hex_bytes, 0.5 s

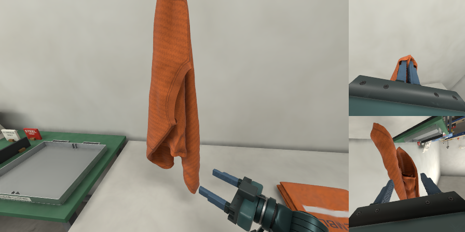R 104 348 296, -76 6 64, -64 0 -76, 71. L -2 -208 410, 40 9 91, 92 0 -40, 5. Base. Head 5 25. Camera 1419, 0 42 91, 100 0 0

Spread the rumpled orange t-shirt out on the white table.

6568019118135337F161B800800800800800800FFF800800800800800
